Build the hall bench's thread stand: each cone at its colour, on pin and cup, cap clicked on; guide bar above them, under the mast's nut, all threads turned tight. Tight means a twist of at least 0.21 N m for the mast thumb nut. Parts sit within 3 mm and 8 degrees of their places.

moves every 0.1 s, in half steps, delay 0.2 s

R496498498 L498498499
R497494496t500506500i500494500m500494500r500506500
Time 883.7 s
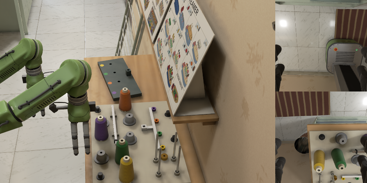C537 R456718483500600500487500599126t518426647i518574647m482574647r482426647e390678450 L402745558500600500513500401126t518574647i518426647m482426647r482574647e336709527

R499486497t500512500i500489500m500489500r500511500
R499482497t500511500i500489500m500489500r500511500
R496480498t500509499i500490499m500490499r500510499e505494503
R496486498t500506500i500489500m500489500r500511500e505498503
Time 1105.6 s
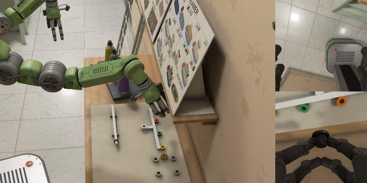C537 R529746556556582497505500600012t518486646i518515646m482506643r482494643e417711557 L392745705500600500539500408126t518574647i518426647m482426647r482574647e337709658

R437458585
R437456585e470504532
R437456585e470502532
R439456586e474498534
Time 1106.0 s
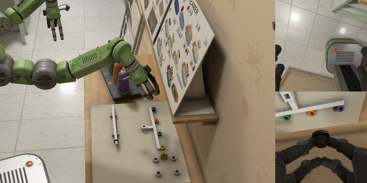C537 R516738573556583498504500600012t518486646i518514646m482506643r482494643e408713564 L392745705500600500539500408126t518574647i518426647m482426647r482574647e337709658

R439458586
R437460585
R438460588
R440464584
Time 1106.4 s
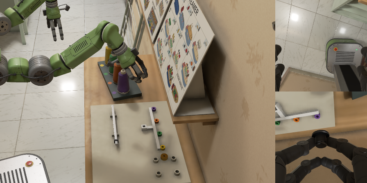C537 R504729590556583498504500600012t518486646i518514646m482506643r482494643e403712570 L392745705500600500539500408126t518574647i518426647m482426647r482574647e337709658

R445472580
R455488563
R469506545
R480520526
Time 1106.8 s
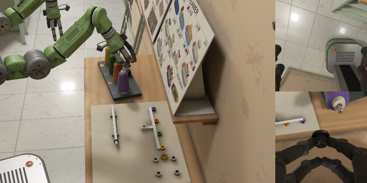C537 R492722607556583498504500600012t518486646i518514646m482506643r482494643e398709576 L392745706500600500539500408126t518574647i518426647m482426647r482574647e337709658

R489528513
R495520502
hold
hold
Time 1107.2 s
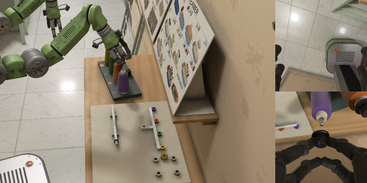C537 R489727612556583498504500600012t518486646i518514646m482506643r482494643e396711577 L392745706500600500539500408126t518574647i518426647m482426647r482574647e337709658

hold
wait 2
R499500497t500510497i499483492r500507497
hold
hold
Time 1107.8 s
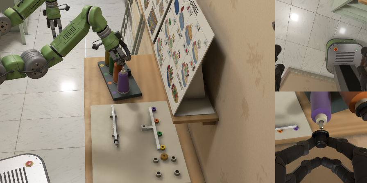C537 R489727612556583498504500600012t518486646i518515646m482506643r482494643e396711577 L392745706500600500539500408126t518574647i518426647m482426647r482574647e337709658

hold
R498504499501500498500
R498510499502500496500
R498514499504500496500
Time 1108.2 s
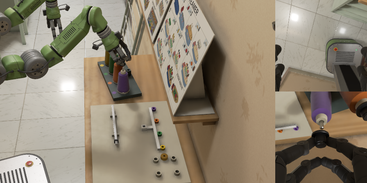C537 R489727612556583498504500600013t518486646i518514646m482506643r482494643e396712577 L392745706500600500539500408126t518574647i518426647m482426647r482574647e337709658

R498512499504500496500t500507497i499488494m500498499r500502499
R498512499t500503499i499492497m500502501r500498501
R498514499i499492497
R498516499t500504499i499491497
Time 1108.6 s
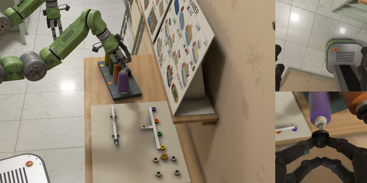C537 R489730612558582500504497600013t518486646i518515646m482506643r482493643e394714576 L392745706500600500539500408126t518574647i518426647m482426647r482574647e337709658

R498514499i499492497
R498512499t500505498i499491496m500499499r500501499
Rt501506498i499489496m500497499r500503499
Rt501507497i499487495m500496498r500504498
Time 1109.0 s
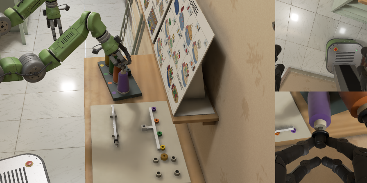C537 R489732612558581500504497600014t518485647i518515646m482507644r482492644e394715576 L392745705500600500539500408126t518574647i518426647m482426647r482574647e337709658

Rt501508497i499485494m500495498r500505498
Rt501510497i499483493m500493497r500507497
R499504497t500510497i499482493m500492497r500508497
R499496497i499482493
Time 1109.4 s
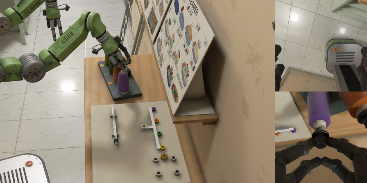C537 R489732613558581500504497600013t518486646i518515646m482506643r482493643e394715576 L392745706500600500539500408126t518574647i518426647m482426647r482574647e337709658

R499488497i498482492m500493497r500507497
R499484497t501508497i498484493m500495498r500505498
R497486496t501505498i498490496m500501500r500499500
Rt500503499i498491497m500502501r500498501
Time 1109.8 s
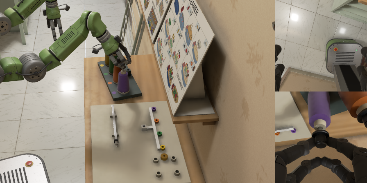C537 R489731612558582500504497600013t518486646i518515646m482506643r482494643e394714576 L392745706500600500539500408126t518574647i518426647m482426647r482574647e337709658

Ri498491497
Ri498491497
R500500500i498492497
R500502500i498492497
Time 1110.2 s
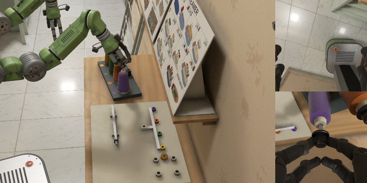C537 R489729612558582500504497600014t518485647i518515646m482507644r482492644e394714576 L392745705500600500539500408126t518574647i518426647m482426647r482574647e337709658

R500502500501500498500i498492497
R501502498i498492497
R501502498501500498500i498492497
R501506498i498492497
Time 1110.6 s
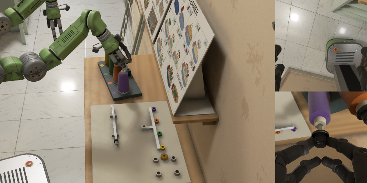C537 R489730613558581500504497600014t518485647i518515646m482508644r482492644e394714576 L392745706500600500539500408126t518574647i518426647m482426647r482574647e337709658

R498512499i498492497
R498514499i498492497
R498514499i498492497
R498508499i498492497
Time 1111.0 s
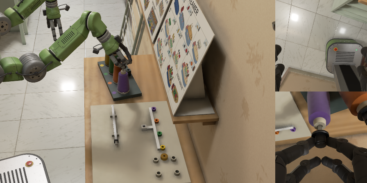C537 R489732613559581500504497600014t518485647i518515646m482508644r482492644e394715575 L392745706500600500539500408126t518574647i518426647m482426647r482574647e337709658

Ri498492497
Ri498492497
Rt501505499i498492497
R499500497t501505498i498492497
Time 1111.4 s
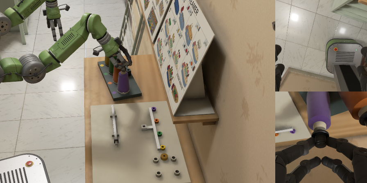C537 R489734613559581500504497600014t518485647i518515646m482508644r482492644e393716575 L392745706500600500539500408126t518574647i518426647m482426647r482574647e337709658

R499506497i498492497
R497514496499500497500t500505498i498492497
R497518496i498492497
R497520496i498492497
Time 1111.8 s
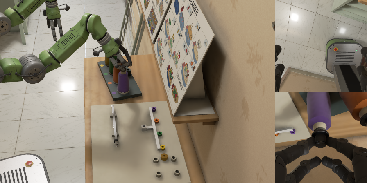C537 R490735612559581500504497600014t519485647i518515647m482508644r482492644e393717575 L392745706500600500539500408126t518574647i518426647m482426647r482574647e337709658

R498526499i498491496m500499499r500501499
R498532499t500506498i498489495m500497498r500503498
R499532497i498487495m500496498r500504498
R502528496t500508497i500486495m500495498r500505498
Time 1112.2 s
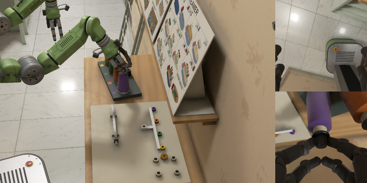C537 R489736613561580500504496600013t518487646i518516646m482507644r482492644e392718575 L392745705500600500539500408126t518574647i518426647m482426647r482574647e337709658

R502514496t501509496i500484494m500494497r500506497
R502500496t501507498i500487496m500495498r500505498
R502496496t500502500i500496499m500499500r500501500
Rt500499500i500501500m500501500r500499500
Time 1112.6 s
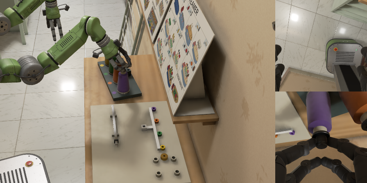C537 R489736613560580500504497600013t518487645i518516646m482506643r482493643e393717575 L392745706500600500539500408126t518574647i518426647m482426647r482574647e337709658

Rt500498500i500502500m500502500r500498500
R495498497t500498500i500502500m500502500r500498500
Rt500497500i500503500m500503500r500497500
Rt500494500i500506500m500509501r500492501
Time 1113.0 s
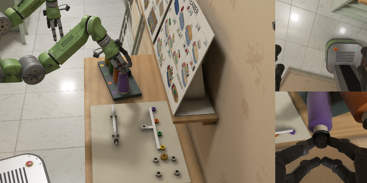C537 R489736612559580500504497600017t518485646i518518646m482508643r482491643e393717575 L392745705500600500539500408126t518574647i518426647m482426647r482574647e337709658

Rt500493500m500512502r500489502
Rm500511502r500489502
Rm500508502r500492502
hold
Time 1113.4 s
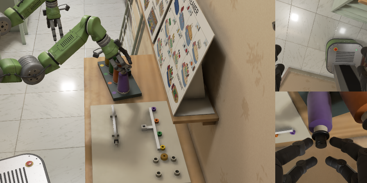C537 R490736612560580500504497600029t518478646i518523646m482518645r482482645e393717575 L392745706500600500539500408126t518574647i518426647m482426647r482574647e337709658

Rm500503501
hold
Rr500499500
hold
R496498498
R480494499
R462488499500498500500
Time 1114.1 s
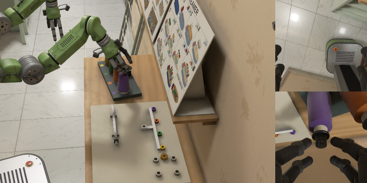C537 R489736612560580500504497600030t518477646i518523646m482523646r482477646e392717575 L392745706500600500539500408126t518574647i518426647m482426647r482574647e337709658

R446482496499496502500
R443482489501494503500
R454488475499486506500
R475498456499474511500t501501500i500498500m500498500r500502500
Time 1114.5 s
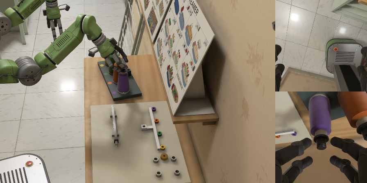C537 R481733612559581501502497600030t518477646i518523646m482523647r482477646e386718572 L392745706500600500539500408126t518574647i518426647m482426647r482574647e337709658

R496506431497460514500i500496499m500496499r500504499
R509514411496448518500t500505499i500491498m500490498r500509498
R513518397495440520500t500500501i500499500m500499500r500501500e527494460
R513524390493436519500t500504499i500494499m500494499r500505499e537492462
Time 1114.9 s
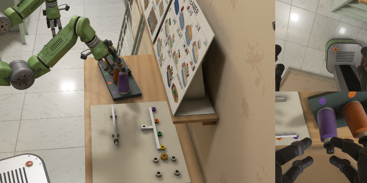C537 R477734602551585512480498598027t519478646i518521646m482521646r482479646e385718565 L392745706500600500539500408126t518574647i518426647m482426647r482574647e337709658

R511526389490436515500t500499501i500503501m500504501r500496501e543488463
R507528392488438514500i500503501r500497501
R504530394487440512500
R502530394488440510500
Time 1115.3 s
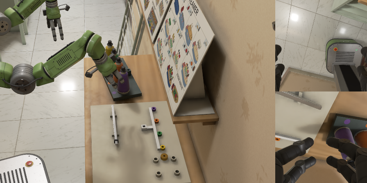C537 R479739580531591526439498580022t519480646i518518646m482517646r482482646e392716557 L392745705500600500539500408126t518574647i518426647m482426647r482574647e337709658

R502530394487440507500
R500528393486438506500
R497526394485438504500
R496524395483440503500e534482468
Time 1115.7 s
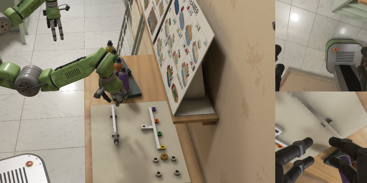C537 R480746558513595528411498546026t518479647i518521646m482520646r482479646e401713549 L392745705500600500539500408126t518574647i518426647m482426647r482574647e337709658

R495524403484444501500e525482472
R493524416485448499500e519488476
R496528442487460498500e512504486
R497530470490474497500
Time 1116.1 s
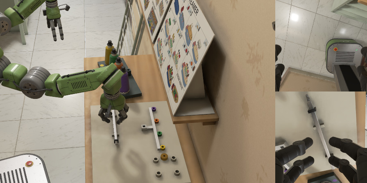C537 R479751537500598521400499506026t518479647i518521646m482520646r482479646e407709542 L392745705500600500539500408126t518574647i518426647m482426647r482574647e337708658

R499534493495486497500
R501532507496494498500
R500520509
hold
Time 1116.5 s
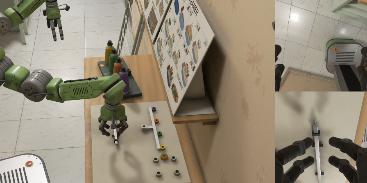C537 R479758531498599516401500488026t518479647i518521646m482520646r482479646e408713542 L392745705500600500539500408126t518574647i518426647m482426647r482574647e337709658

hold
hold
hold
R497500501
R498506508
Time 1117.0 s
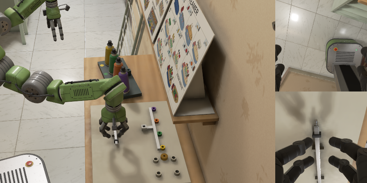C537 R479760531498599515401500488026t518479647i518521646m482520646r482479646e408714542 L392745705500600500539500408126t518574647i518426647m482426647r482574647e337709658

R497518519
R499528529501500498500
R503536535
R503534530
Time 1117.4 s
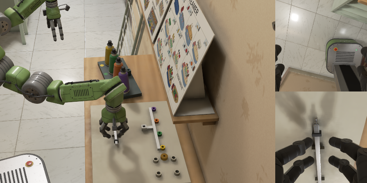C537 R479764535498599516401500488026t518479647i518521646m482520646r482479646e407716544 L392745705500600500539500408126t518574647i518426647m482426647r482574647e337709658

R502526523
R502514514
R499506506
hold
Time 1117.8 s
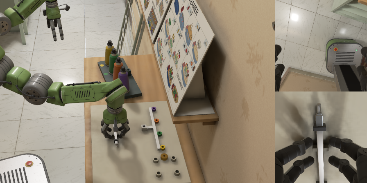C537 R480770540498599516401500488026t518479647i518521646m482520646r482479646e406719546 L392745705500600500539500408126t518574647i518426647m482426647r482574647e337709658

R497498501
Rt500505500i500496500m500496500r500504500
hold
Rt500505500i500495500m500496500r500504500
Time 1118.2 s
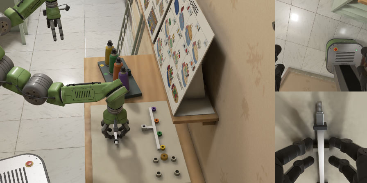C537 R480770540498599516401500488024t518480647i518520646m482520646r482480646e406719546 L392745705500600500539500408126t518574647i518426647m482426647r482574647e337709658

Rt500505500i500495500m500496500r500504500
Rt500505500i500495500m500496500r500504500
Rt500505500i500495500m500496500r500504500
Rt500505500i500495500m500496500r500505500
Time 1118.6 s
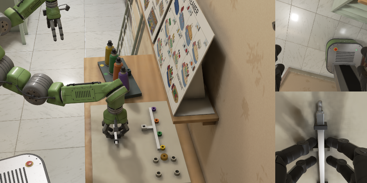C537 R480770540498599516401500488011t518487647i518514646m482515646r482485646e406719546 L392745705500600500539500408126t518574647i518426647m482426647r482574647e337709658

Rt500501500i500495500m500496500
Ri500501500m500498500r500505500
Rt500502499i500498499r500501500
Rt500516493i500479490m500481491r500519491
Rt500528484i500462476m500464477r500535477
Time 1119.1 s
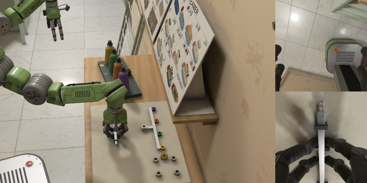C537 R480770540498599516401500488008t518489647i518513647m482512647r482489647e406719546 L392745705500600500539500408126t518574647i518426647m482426647r482574647e337709658

Rt500535476i500453463m500455464r500545464
hold
Rm500456466r500543466
Rt500533477
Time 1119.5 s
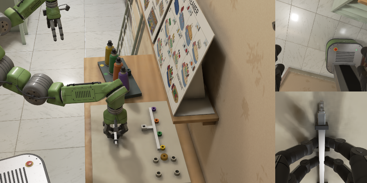C537 R480770540498599516401500488003t519492646i518511646m482510645r482491645e406719546 L392745705500600500539500408126t518574647i518426647m482426647r482574647e337709658

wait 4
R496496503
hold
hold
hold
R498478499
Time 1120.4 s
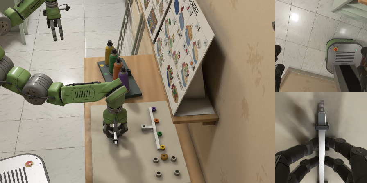C537 R480770540498599516401500488003t519492646i518511646m482510646r482491645e406719546 L392745705500600500539500408126t518574647i518426647m482426647r482574647e337709658

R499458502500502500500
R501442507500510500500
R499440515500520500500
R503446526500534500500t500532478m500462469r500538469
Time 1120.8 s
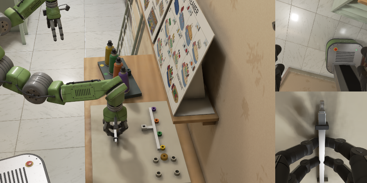C537 R480764541499599516401500489003t519492646i518511646m482510646r482491645e407716546 L392745705500600500539500408126t518574647i518426647m482426647r482574647e337709658

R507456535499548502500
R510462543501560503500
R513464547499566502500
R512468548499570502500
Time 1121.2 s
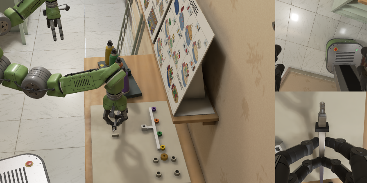C537 R482754546503599515401500517003t519492646i518511646m482505643r482496643e406710549 L392745705500600500539500408126t518574647i518426647m482426647r482574647e337709658

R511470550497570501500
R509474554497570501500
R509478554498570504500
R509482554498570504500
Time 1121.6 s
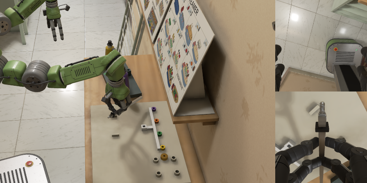C537 R485748556508599510421500562003t519492646i518511646m482505643r482496643e405706554 L392745705500600500539500408126t518574647i518426647m482426647r482574647e337709658

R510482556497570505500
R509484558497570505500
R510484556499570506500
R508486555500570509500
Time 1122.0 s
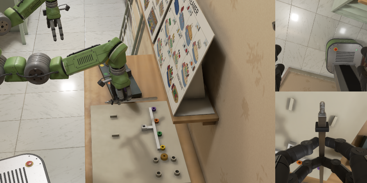C537 R487745568508600504461500592003t519492646i518511646m482505643r482496643e408700560 L392745705500600500539500408126t518574647i518426647m482426647r482574647e337709658

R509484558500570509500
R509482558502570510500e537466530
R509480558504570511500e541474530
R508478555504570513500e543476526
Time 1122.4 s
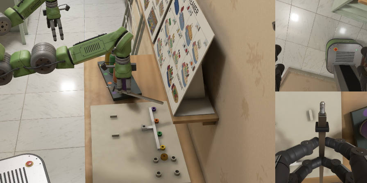C537 R489742580503600500511500599003t519492646i518511646m482505643r482496643e414692566 L392745705500600500539500408126t518574647i518426647m482426647r482574647e337709658

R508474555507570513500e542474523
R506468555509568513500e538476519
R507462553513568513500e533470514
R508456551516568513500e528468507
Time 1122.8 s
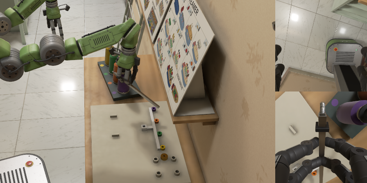C537 R491738592494600504557500582003t519492646i518511646m482505643r482496643e422687571 L392745705500600500539500408126t518574647i518426647m482426647r482574647e337709658

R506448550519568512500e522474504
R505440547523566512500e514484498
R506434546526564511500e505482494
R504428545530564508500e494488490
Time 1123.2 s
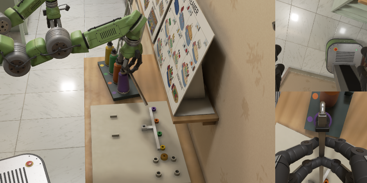C537 R493728604490598520589500546003t519492646i518511646m482505643r482496643e426682572 L392745705500600500539500408126t518574647i518426647m482426647r482574647e337709658

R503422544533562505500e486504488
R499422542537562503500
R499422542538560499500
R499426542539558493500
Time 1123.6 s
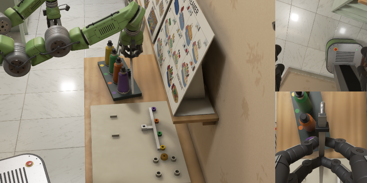C537 R495713614499590543600500502003t519492646i518511646m482505643r482496643e423682569 L392745705500600500539500408126t518574647i518426647m482426647r482574647e337709658

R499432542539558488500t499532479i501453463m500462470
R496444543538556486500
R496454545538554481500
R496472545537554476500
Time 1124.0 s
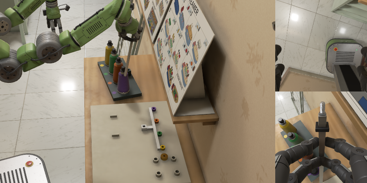C537 R496698623527575561592500460003t518492646i518511646m482505643r482496643e412690568 L392745705500600500539500408126t518574647i518426647m482426647r482574647e337709658

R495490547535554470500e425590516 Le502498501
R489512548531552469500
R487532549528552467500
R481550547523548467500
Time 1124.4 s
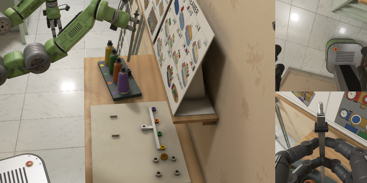C537 R496693633562551560570500428003t518492646i518511646m482505643r482496643e397707571 L392745705500600500539500408126t518574647i518426647m482426647r482574647e337708658

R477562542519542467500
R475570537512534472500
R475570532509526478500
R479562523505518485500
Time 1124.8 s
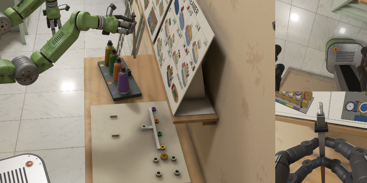C537 R493702642587526542543501410003t518492646i518511646m482505643r482496643e383721573 L392745706500600500539500408126t518574647i518426647m482426647r482574647e337709658

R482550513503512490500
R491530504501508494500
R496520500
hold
